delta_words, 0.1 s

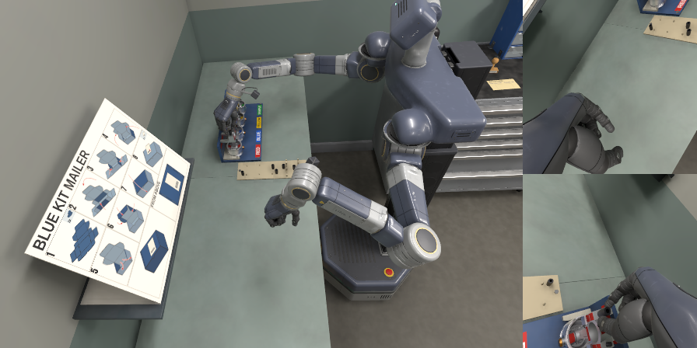R -214 916 1002, -1 100 -1, -70 -2 -72, 4, tips 15 33 125, 15 61 126, 7 44 74, -10 41 66, -22 40 59. L 2 833 508, 24 96 -11, 87 -26 -42, 12, tips 15 -27 124, 15 -65 125, 7 -43 74, -10 -40 66, -22 -39 60. Base. Camera 1074, -7 77 64, 100 9 0

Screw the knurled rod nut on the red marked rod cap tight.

R right 0 open 4t496498500i505502500m500500500r500500499l500500500 L right 0 close 1t500500500i499500500m500500500r500500500l500500500 B500500500
